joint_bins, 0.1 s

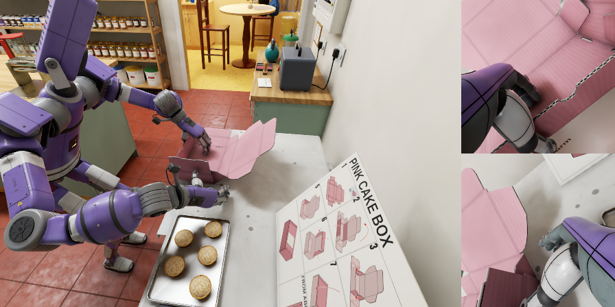R joints 89 49 -44 84 96 -53 62, 646 -160 59, -2 93 -36, 90 -14 -40, 96, tips 16 -11 123, 21 104 125, 4 106 125, -12 107 122. L joints 88 26 -48 117 34 -100 48, 540 47 15, 4 -1 -100, -98 20 -4, 62, tips 15 -7 124, 20 -86 125, 4 -84 124, -12 -77 122. Torso joints 295. Base. Camera 777 -663 593, -10 77 -63, 99 13 0

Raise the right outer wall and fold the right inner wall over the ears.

129 120 132 117 139 118 105 253 128 130 128 128 128 128 128 128 128 128 128 128 128 128 128 128 128 128 128 125 128 128 128 128 128 128 128 128 128 128 128 128 128 128 128 128
